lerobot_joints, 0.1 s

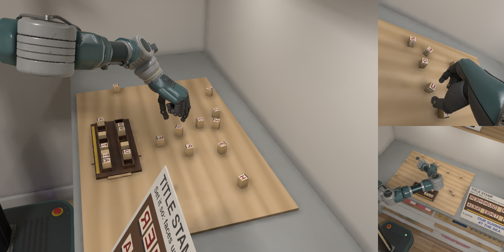R joints 97 47 -118 103 -130 68 -82, 588 -208 77, -2 -1 -100, 89 -46 -1, 21, tips 15 22 124, 15 72 126, 7 43 74, -10 40 66, -22 39 60. Torso joints 677. Base. Camera 390 -1030 643, 23 78 -58, 96 -27 1
{"j1.pos": 97.3, "j2.pos": 46.6, "j3.pos": -117.7, "j4.pos": 103.3, "j5.pos": -129.9, "j6.pos": 68.3, "j7.pos": -82.0, "grip.pos": 22, "thumb_x.pos": 15.0, "thumb_y.pos": 21.9, "thumb_z.pos": 124.3, "index_x.pos": 14.8, "index_y.pos": 72.2, "index_z.pos": 125.6, "middle_x.pos": 6.7, "middle_y.pos": 43.2, "middle_z.pos": 73.8, "ring_x.pos": -10.2, "ring_y.pos": 40.0, "ring_z.pos": 66.0, "little_x.pos": -21.7, "little_y.pos": 38.7, "little_z.pos": 59.8, "t1.pos": 677.4, "forward.pos": 0.0, "left.pos": 0.0, "turn_left.pos": 0.0}

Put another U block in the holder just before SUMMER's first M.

{"j1.pos": 95.1, "j2.pos": 45.3, "j3.pos": -117.6, "j4.pos": 100.1, "j5.pos": -131.3, "j6.pos": 67.3, "j7.pos": -80.0, "grip.pos": 22, "thumb_x.pos": 15.1, "thumb_y.pos": 21.4, "thumb_z.pos": 124.3, "index_x.pos": 14.6, "index_y.pos": 72.0, "index_z.pos": 125.6, "middle_x.pos": 6.6, "middle_y.pos": 43.3, "middle_z.pos": 74.0, "ring_x.pos": -10.2, "ring_y.pos": 40.0, "ring_z.pos": 65.9, "little_x.pos": -21.5, "little_y.pos": 38.6, "little_z.pos": 59.8, "t1.pos": 677.5, "forward.pos": 0.0, "left.pos": -0.1, "turn_left.pos": 0.0}
